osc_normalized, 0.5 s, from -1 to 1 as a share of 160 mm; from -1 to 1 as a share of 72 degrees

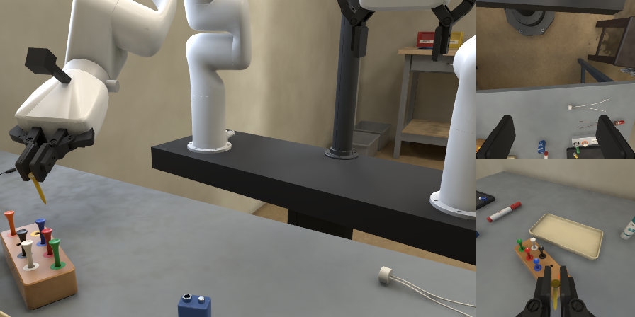R 670 -70 112, 76 47 -46, 54 -84 4, 9. L 350 259 244, 0 0 -100, -5 100 0, 89. Camera 905 435 273, -75 -59 -31, -62 79 0

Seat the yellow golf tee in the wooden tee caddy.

[0.063, 0.122, -0.022, 0.164, -0.210, -0.016, 1.00, 0.000, -0.001, 0.000, 0.000, 0.000, 0.000, -1.00]
